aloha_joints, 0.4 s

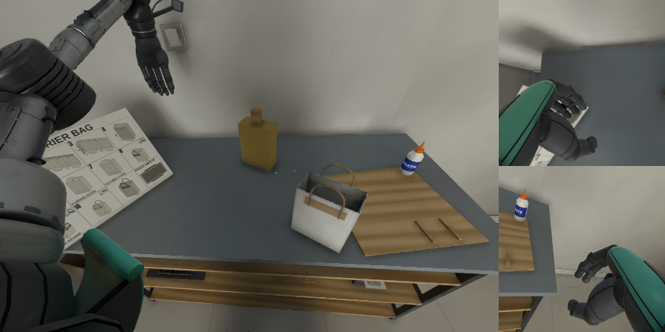R joints 74 97 -77 105 90 -26 13, 523 -450 173, 25 18 -95, 97 -4 25, 34, tips 15 22 124, 24 71 125, 6 71 125, -10 40 66, -21 39 60. L joints 120 55 -92 39 78 -103 43, 532 564 344, -21 -40 -89, -40 -79 45, 44, tips 15 -17 124, 21 -76 125, 4 -76 125, -12 -77 122, -27 -79 109. Torso joints 222. Base. Head 30 34. Camera 143 43 530, 63 42 -66, 50 -87 -8
[2.102, 0.964, -1.609, 0.672, 1.355, -1.789, 0.749, 0.46, 0.015, -0.017, 0.124, 0.021, -0.076, 0.125, 0.004, -0.076, 0.125, -0.012, -0.077, 0.122, -0.027, -0.079, 0.109, 1.297, 1.691, -1.349, 1.835, 1.573, -0.448, 0.226, 0.36, 0.015, 0.022, 0.124, 0.024, 0.071, 0.125, 0.006, 0.071, 0.125, -0.010, 0.040, 0.066, -0.021, 0.039, 0.060, 0.222, 0.000, 0.000, 0.000, 0.525, 0.593]

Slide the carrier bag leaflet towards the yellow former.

[2.104, 0.969, -1.608, 0.688, 1.355, -1.793, 0.758, 0.46, 0.015, -0.017, 0.124, 0.021, -0.076, 0.125, 0.004, -0.077, 0.125, -0.012, -0.077, 0.122, -0.027, -0.079, 0.109, 1.296, 1.692, -1.351, 1.831, 1.582, -0.445, 0.217, 0.35, 0.015, 0.022, 0.124, 0.024, 0.071, 0.125, 0.006, 0.071, 0.125, -0.010, 0.040, 0.066, -0.021, 0.039, 0.060, 0.222, -0.015, 0.092, 0.215, 0.525, 0.593]
